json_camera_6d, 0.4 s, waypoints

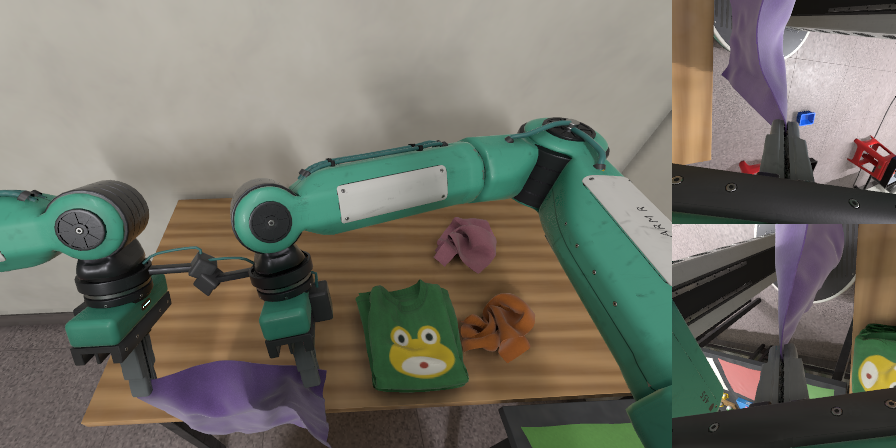R -32 184 397, 20 94 29, -4 -29 96, 2. L -235 193 391, 3 96 29, 5 29 -96, 2. Base. Head -3 46. Camera 1432, 0 -70 -72
{"right": {"position": [-0.032, 0.184, 0.397], "rotation": [-0.979, 0.205, 0.019, -0.042, -0.289, 0.956], "gripper": 0.002}, "left": {"position": [-0.235, 0.193, 0.391], "rotation": [0.998, -0.044, 0.036, 0.048, 0.291, -0.955], "gripper": 0.002}, "base": [0.000, 0.000, 0.000], "head": [-0.053, 0.798]}

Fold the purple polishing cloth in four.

{"right": {"position": [-0.032, 0.219, 0.420], "rotation": [-0.978, 0.207, 0.016, -0.042, -0.274, 0.961], "gripper": 0.001}, "left": {"position": [-0.235, 0.227, 0.414], "rotation": [0.998, -0.044, 0.036, 0.047, 0.274, -0.960], "gripper": 0.000}, "base": [0.000, 0.000, 0.000], "head": [-0.054, 0.798]}
